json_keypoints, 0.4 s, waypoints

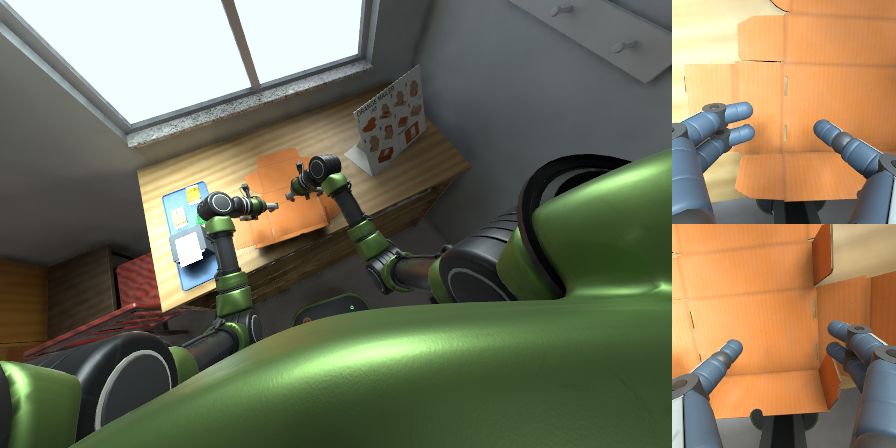R 563 -35 900, 29 1 -96, 6 -100 1, 84, tips 0 -51 145, 12 50 147, -12 50 146. L 548 142 880, 32 -4 -95, -1 -100 3, 55, tips 0 36 135, 12 -36 137, -12 -35 136. Base. Camera 92 -16 1646, 39 -12 -91, -29 -96 0
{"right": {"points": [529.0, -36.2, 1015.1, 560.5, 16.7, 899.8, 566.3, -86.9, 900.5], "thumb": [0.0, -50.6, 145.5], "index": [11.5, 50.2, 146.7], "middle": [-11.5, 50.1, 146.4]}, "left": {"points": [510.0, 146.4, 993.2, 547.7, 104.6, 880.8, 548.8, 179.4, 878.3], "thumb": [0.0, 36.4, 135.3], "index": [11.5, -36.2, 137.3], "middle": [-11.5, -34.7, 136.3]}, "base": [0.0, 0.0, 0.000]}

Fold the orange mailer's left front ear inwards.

{"right": {"points": [526.5, -23.6, 917.0, 559.3, 29.5, 801.9, 565.0, -75.0, 802.9], "thumb": [0.0, -51.5, 145.5], "index": [11.5, 49.5, 146.9], "middle": [-11.5, 49.5, 146.6]}, "left": {"points": [383.5, 203.7, 985.1, 425.9, 118.3, 906.0, 438.7, 171.9, 878.8], "thumb": [0.0, 25.8, 129.9], "index": [11.5, -27.3, 133.3], "middle": [-11.5, -27.1, 132.7]}, "base": [0.0, 0.0, -0.001]}
